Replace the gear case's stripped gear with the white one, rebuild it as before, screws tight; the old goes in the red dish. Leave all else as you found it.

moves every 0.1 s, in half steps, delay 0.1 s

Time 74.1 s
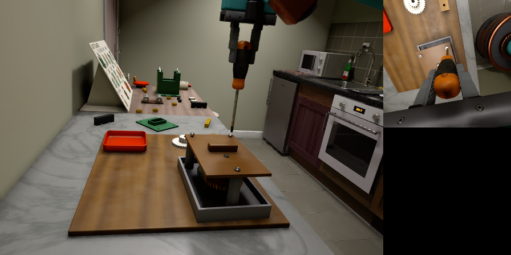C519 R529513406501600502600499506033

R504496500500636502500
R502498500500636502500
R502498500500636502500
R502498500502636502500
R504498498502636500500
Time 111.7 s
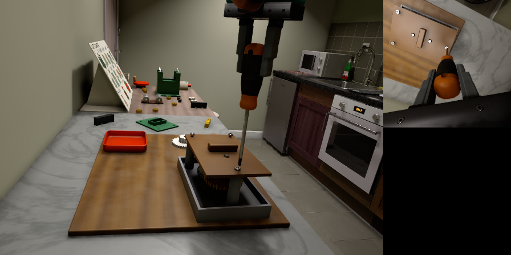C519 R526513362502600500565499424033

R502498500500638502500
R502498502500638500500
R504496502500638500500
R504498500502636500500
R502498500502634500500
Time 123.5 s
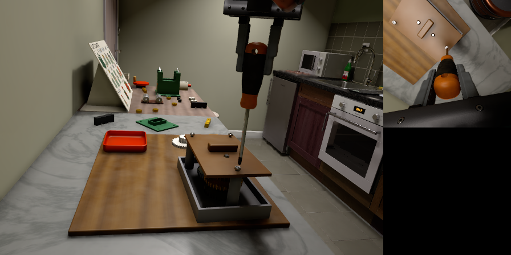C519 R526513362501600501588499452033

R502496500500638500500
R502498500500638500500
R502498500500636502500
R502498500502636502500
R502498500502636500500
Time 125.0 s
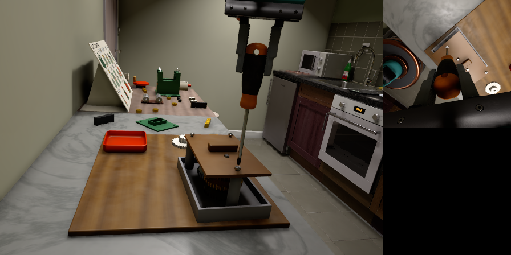C519 R526513362500600500407500537033

R502496502500574500500
hold
hold
R502498500
hold
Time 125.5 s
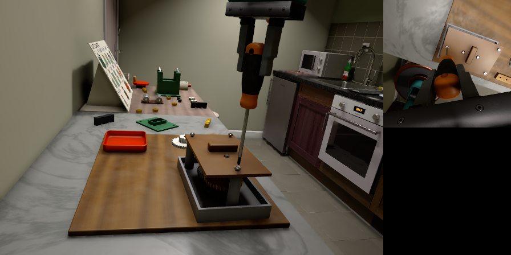C519 R526513362500600500430500572033

hold
hold
hold
R504498502
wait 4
R502498500
R502500500
R502506500500496500500
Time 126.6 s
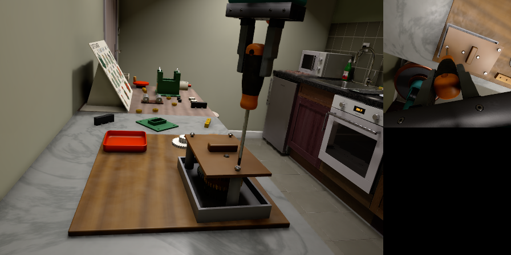C519 R527513362500600500430500572033

R502510500500482500500
R502508500500444500500
R502502502500404500500
R502500502500374500500
R502500502500362500500
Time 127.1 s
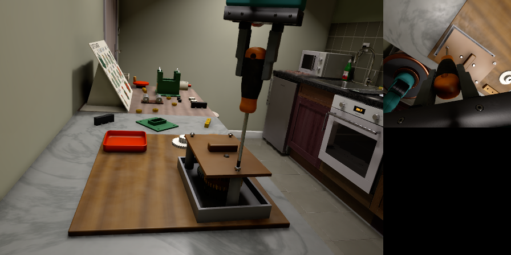C519 R526515362500600499409500543033

R502500502500358500500
R502500500500358500500
R502500500500358500500
R502500500500358500500
R502500502500358500500
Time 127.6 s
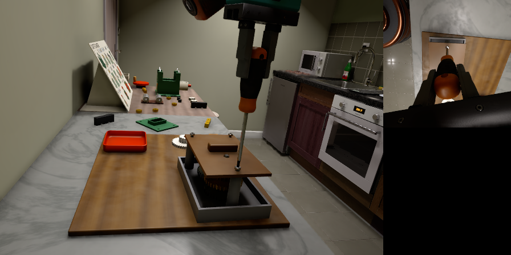C519 R526515362501600500417500444033

R502500502500358500500
R502500502498358500500
R502500502500356500500
R502500502500356500500
R502500502500358500500
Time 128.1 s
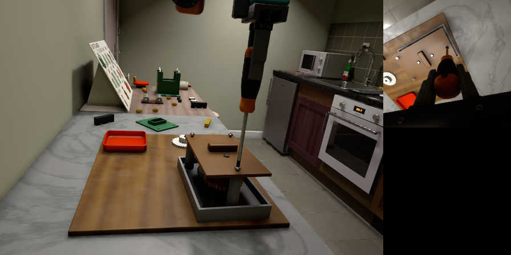C519 R526515362501600500507500400033

R502500502500358498500
R502500502500358498500
R502500502500358498500
R502500502500358500500
R502500502500358500500
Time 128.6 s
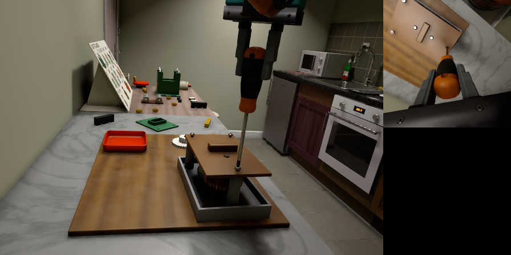C519 R526515362500600501590500455033

R502500502500358498500
R502500500500358498500
R502500500502358498500
R502498500500362500500
R502492500500398500500
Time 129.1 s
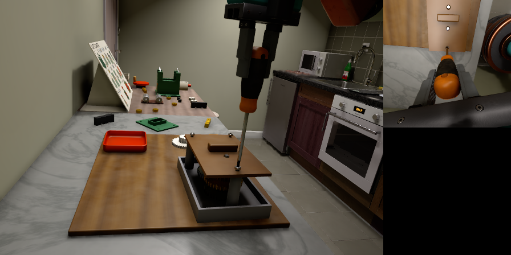C519 R526515362500600500584500555033

R502482502500448500500
R502480500502522500500
R504486500502580500500
R502494500500618500500
R502498502500632500500
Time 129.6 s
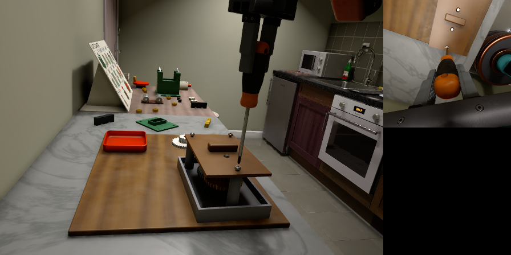C519 R526512362500600501580499560033

R502498502500636500500
R502498502500636500500
R502498500500636502500
R502496500500636502500
R504496500500636502500
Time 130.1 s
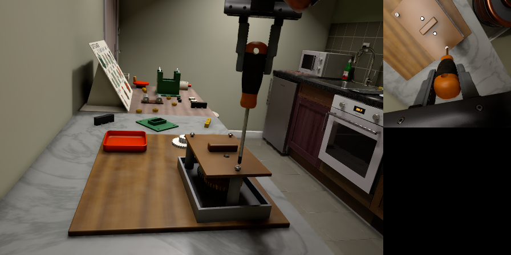C519 R526513362501600501594499465033

R502498500500636502500
R502498502500636502500
R502498502502636500500
R502498500502638500500
R502498500502638500500
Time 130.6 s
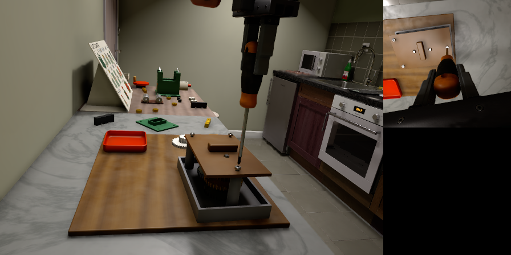C519 R526513362502600500521500402033

R502498500502636502500
R504496500500636502500
R504496500500636500500
R502498500500636500500
R502498502502636500500
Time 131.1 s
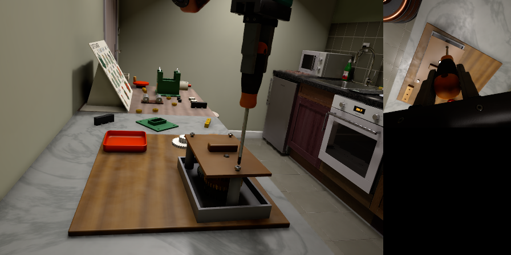C519 R526513362501600499429500430033

R502498502502636500500
R504496500502636500500
R502498500500636500500
R502498500500636500500
R502498502500636498500
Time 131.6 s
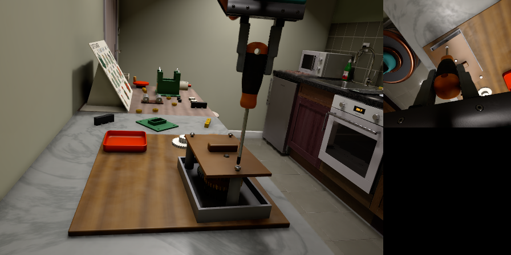C519 R526513362500600499403500523033

R502498502500606498500
R502498500500562498500
hold
hold
hold
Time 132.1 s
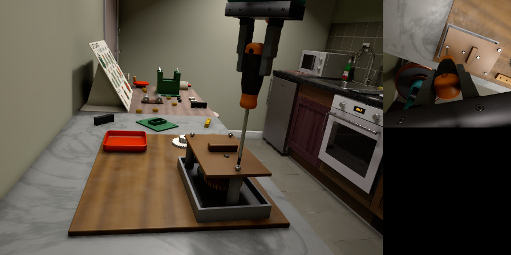C519 R526513362500600499430501572033

R504498502
R504502502
R504506502500494500500
R504510500500482500500
R502506500500444500500
R504502500500404500500
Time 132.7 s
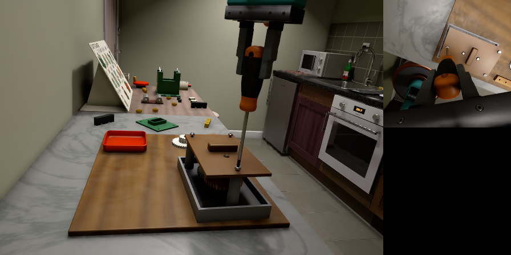C519 R526514362500600499426500567033

R502500500500374500500
R502500500500362500500
R504500500500358500500
R504500500500358500500
R504500500500358500500
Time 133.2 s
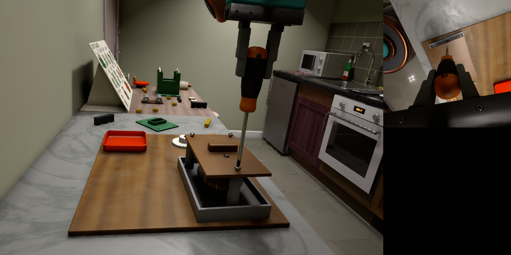C519 R526514362500600500402500482033

R502500502500358498500
R502500502500358498500
R502500502498358498500
R504500502498358498500
R504500502500358498500
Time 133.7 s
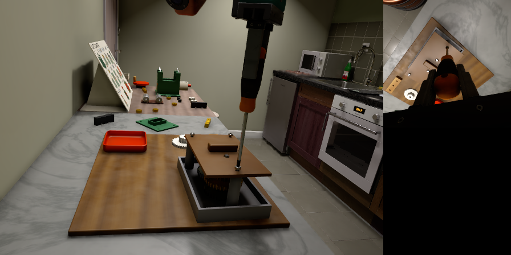C519 R526514362501600500466500406033

R504500502500358498500
R504500502500358498500
R502500502500358498500
R502500502500356498500
R502500502500356498500
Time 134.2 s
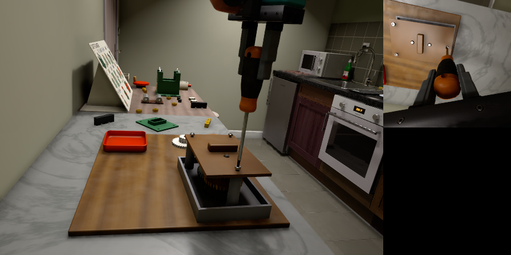C519 R527514362500600501564500423033

R502500502500358498500
R502500500500358498500
R502500500500358498500
R502500500502358498500
R502500500500358498500
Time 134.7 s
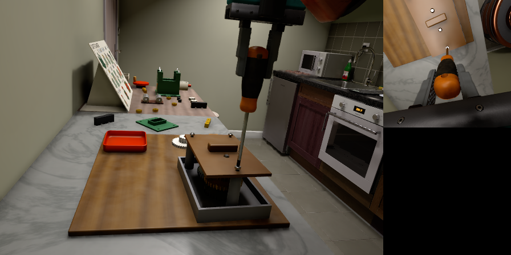C519 R526514362499600500599500517033

R502500500500362498500
R502500502500400498500
R502500502500444498500
hold
R504500500
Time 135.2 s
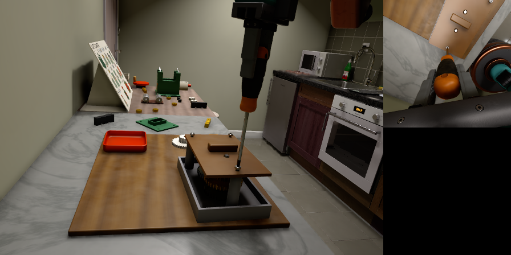C519 R526514362500600500561501580033

hold
hold
R502490500
R502484500502508498500
R502482500502546498500
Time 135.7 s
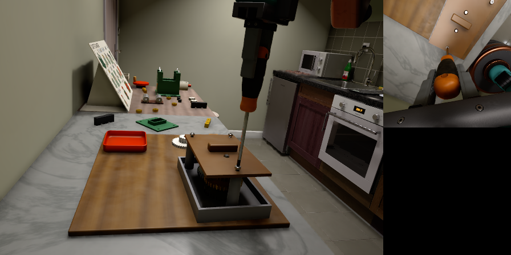C519 R526514362500600500560500580033

R504488502500588500500
R504494502500620502500
R502496502500632502500
R502498500500636500500
R502498500500636500500
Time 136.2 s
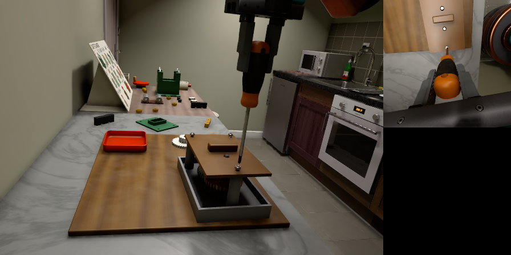C519 R527512362500600501597499523033

R502498500500636500500
R502496502500636502500
R502498502500636502500
R502498502500636502500
R502498500502636500500
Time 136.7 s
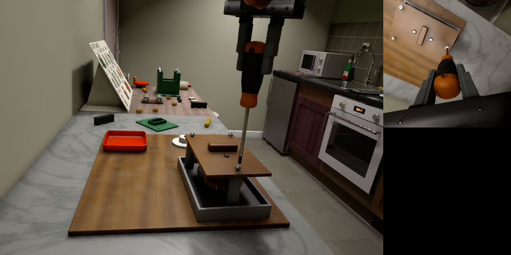C519 R526513362501600500572499430033

R502498500502638500500
R502498500502638500500
R504498500502636502500
R504496500502636502500
R502496500502636502500
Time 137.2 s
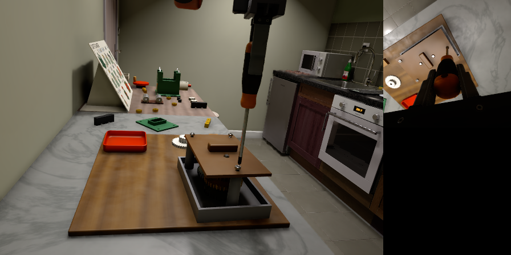C519 R526513362501600500479500402033

R502498500500636500500
R502498500500636500500
R504498502500636500500
R502496502502636500500
R502498502502636500500
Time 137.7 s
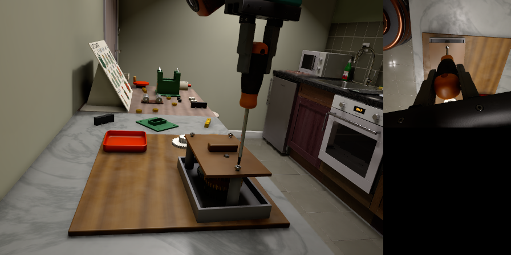C519 R526513362500600499406500465033

R502498500502636498500
R502498500500636498500
R504498500500634500500
R502498500500602500500
hold
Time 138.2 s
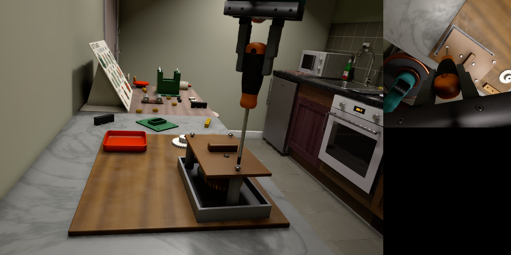C519 R526513362500600499420500559033

R502496500
hold
R504496502500502500500
hold
hold
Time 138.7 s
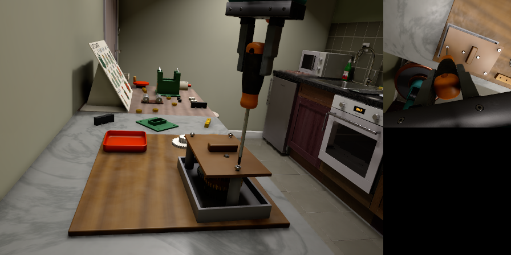C519 R527513362500600499430500572033

R502498500
hold
R502500500
R502502500500498500500
R502508500500492500500
R502510500500472500500
R502506500500434500500
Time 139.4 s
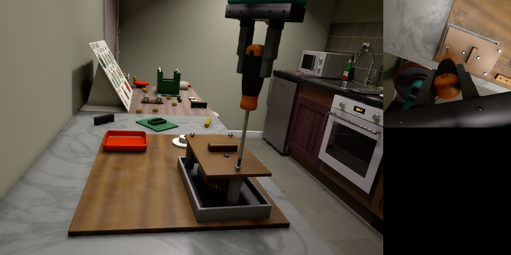C519 R526514362500600499428500570033

R502502500500396500500
R502502500500374498500
R502502500500364500500
R502502500500364500500
R502500502500362500500
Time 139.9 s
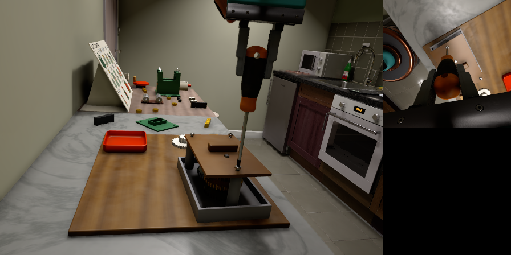C519 R526514362500600500400500499033

R502500502500362500500
R502500502498362500500
R504500502498362500500
R504500500500362500500
R502500500500362500500
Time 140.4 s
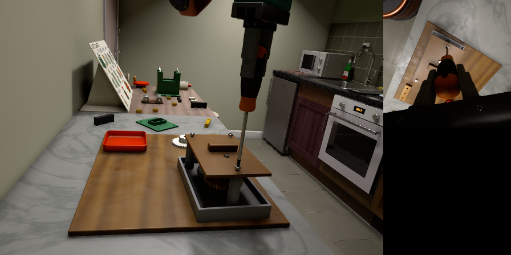C519 R526514362500600500447500415033

R502500500500362498500
R502500502498362498500
R502500502498362498500
R502500502498362498500
R502500500500364498500
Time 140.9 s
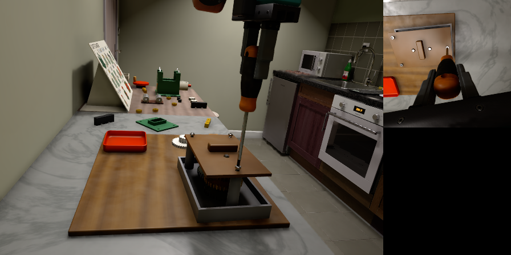C519 R526514362500600500544500410033

R502500500500364498500
R502500500500362498500
R502500502500362498500
R502500502500362498500
R502500502500362498500
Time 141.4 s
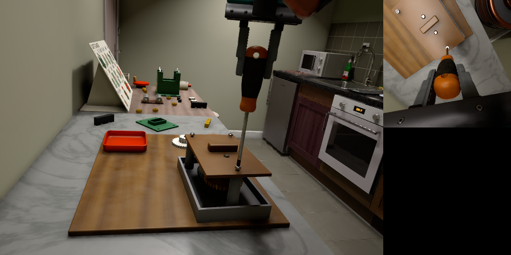C519 R526514362500600501599500489033

R502500502500380498500
R502500502500420500500
hold
hold
R502500500
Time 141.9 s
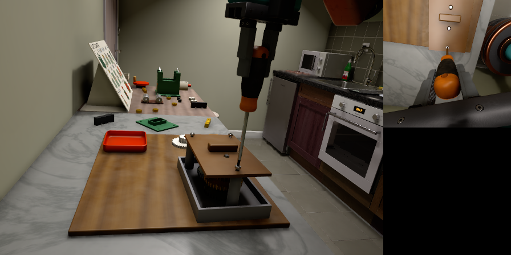C519 R526514362500600500586500551033

hold
R502500500500500498507
R502490502500506498500
R500478502500516500500
R495462507500536500500
R487454513500558500500
